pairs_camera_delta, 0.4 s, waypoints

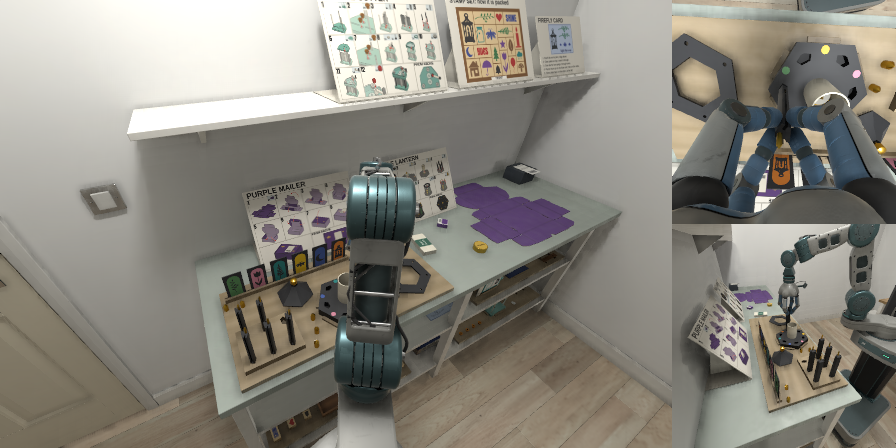R 93 106 837, 0 81 58, -97 -15 21, 14, tips 0 -16 156, 17 0 157, 0 17 157, -17 0 157. Base. Camera 752, 0 -81 -58

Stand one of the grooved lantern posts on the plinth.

position x=+0 y=+8 z=+5 rotation rx=+0.0 ry=-0.2 rz=-0.2 grip=-13 thumb thumb_x=+0 thumb_y=+15 thumb_z=-8 index index_x=-25 index_y=+1 index_z=-16 middle middle_x=+0 middle_y=-26 middle_z=-16 ring ring_x=+25 ring_y=+1 ring_z=-15 | base forward=+0 left=+0 turn_left=+0.0
